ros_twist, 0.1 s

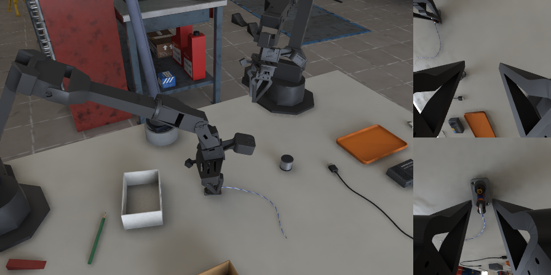R 288 1 842, 14 16 -98, -82 57 -2, 30. L 177 208 982, 10 -28 -96, -81 54 -24, 51. Camera 775 -370 1482, -64 45 -62, 57 82 0

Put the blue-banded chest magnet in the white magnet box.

right_twist: {linear: {x: -0.001, y: -0.001, z: -0.007}, angular: {x: -0.03, y: 0.01, z: 0.00}}
right_gripper: {position: 0.013}
left_twist: {linear: {x: 0.000, y: 0.000, z: 0.000}, angular: {x: 0.00, y: 0.00, z: 0.00}}
left_gripper: {position: 0.051}
